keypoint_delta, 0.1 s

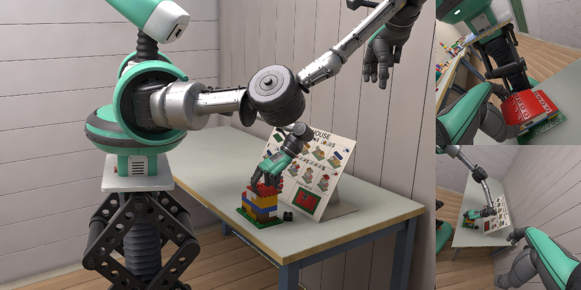R 361 141 946, 0 100 1, 7 -1 100, 77, tips 15 1 124, 24 93 125, 6 92 125, -10 40 66, -22 39 59. L 153 542 1268, -8 98 16, 90 0 44, 58, tips 15 -11 124, 24 -84 125, 6 -84 125, -10 -43 56, -22 -42 51. Base. Camera 1426, 0 30 96, 100 1 0

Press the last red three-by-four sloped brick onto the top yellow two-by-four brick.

R500500500500500496501500505t500500500i500501500m500500500r500500500l501500499 L500505500487501493514501507t501468493i499515499m500518496r500500500l500500500 B500500500
